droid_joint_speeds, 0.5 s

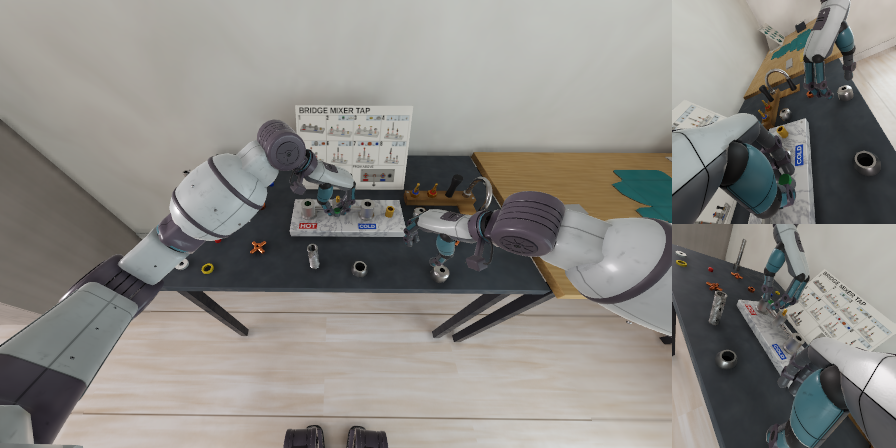R joints 55 73 -46 137 51 -57 29, 524 -226 898, 1 0 -100, 83 55 1, 56, tips 22 20 153, 34 96 154, 9 96 154. L joints 68 32 -44 113 63 -80 -8, 643 7 925, -1 0 -100, -41 91 0, 11, tips 22 -41 153, 34 -73 154, 9 -72 155. Torso joints 457. Base. Head 1 52. Camera 203 1 1408, 62 1 -78, 2 -100 0

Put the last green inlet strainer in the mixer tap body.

[0.00, 0.00, 0.00, 0.00, 0.00, 0.00, 0.00, 0.53, 0.000, 0.000, 0.000, 0.000, 0.000, 0.000, 0.000, 0.000, 0.000, 0.21, -0.38, -0.13, -0.47, -0.12, 0.03, -0.05, 1.00, 0.000, 0.000, 0.000, 0.000, 0.000, 0.000, 0.000, 0.000, 0.000, 0.000, 0.000, 0.000, 0.000, 0.00, 0.00]
